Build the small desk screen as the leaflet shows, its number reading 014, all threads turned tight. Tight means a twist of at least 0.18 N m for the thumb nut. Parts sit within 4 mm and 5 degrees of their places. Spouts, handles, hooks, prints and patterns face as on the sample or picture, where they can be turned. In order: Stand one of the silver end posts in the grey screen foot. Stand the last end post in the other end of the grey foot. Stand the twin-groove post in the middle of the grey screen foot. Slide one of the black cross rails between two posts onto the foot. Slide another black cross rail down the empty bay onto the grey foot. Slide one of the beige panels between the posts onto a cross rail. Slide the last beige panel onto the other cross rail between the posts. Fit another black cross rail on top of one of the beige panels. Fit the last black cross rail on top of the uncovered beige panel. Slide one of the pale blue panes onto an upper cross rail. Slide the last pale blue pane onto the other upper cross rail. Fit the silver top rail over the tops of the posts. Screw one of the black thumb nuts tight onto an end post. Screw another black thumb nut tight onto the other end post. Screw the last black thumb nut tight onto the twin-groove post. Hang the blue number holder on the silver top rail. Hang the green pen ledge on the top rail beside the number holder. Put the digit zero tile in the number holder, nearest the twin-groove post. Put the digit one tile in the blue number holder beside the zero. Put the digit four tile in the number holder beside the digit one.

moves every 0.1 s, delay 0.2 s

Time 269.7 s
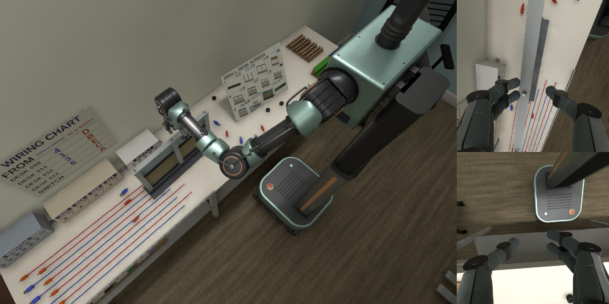C564 R647799462501600493428496431045t500469645i512530646m488530646e701708418 L451740390496600502581505442041t500530645i512472647m488472646e511699339

L550511514500481498500
L545523513500481499500
L542534512499481499500
L539540511499482499500
L537542510500483499500
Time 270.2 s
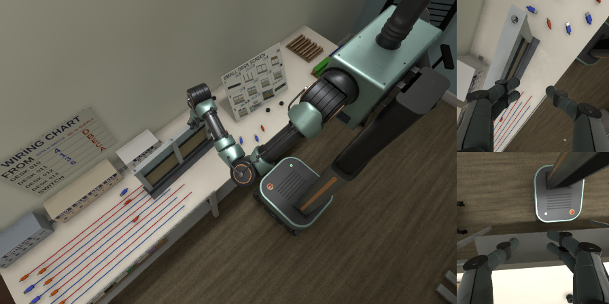C564 R647799462501600493428496431045t500469645i512530646m488530646e701708418 L477746398496600500596504473041t500530645i512471647m488471646e520706334

L536541510500483500500
L532536509500485500500
L525527507499488500500
L516517504500492500500
L507507502
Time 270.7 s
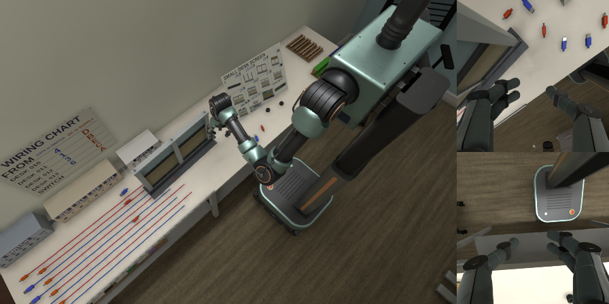C564 R647799462501600493428496431045t500469645i512530646m488530646e701708418 L493765403497600499600503500041t500530645i512471647m488471646e542722342

L502502500
hold
hold
hold
hold
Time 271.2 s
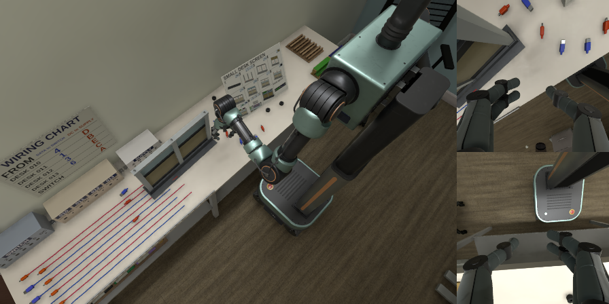C564 R647799462501600493428496431045t500469645i512530646m488530646e701708418 L498770404497600498600503507041t500530645i512471647m488471646e548725344

hold
L499500499
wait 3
B500497498
B499488494
B497476487
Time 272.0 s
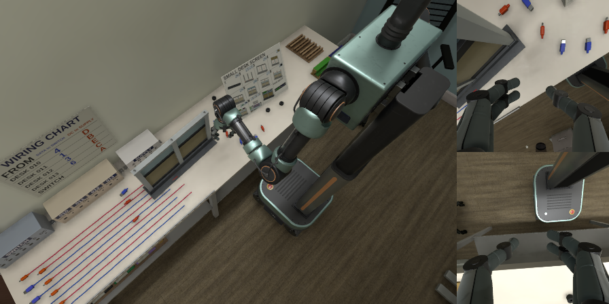C564 R647799462501600493428496431045t500469645i512530646m488530646e701708418 L497770404497600498600503507041t500530645i512471647m488471646e548725343

B495464480
B494453473
B493445469
B491439466
B490436464
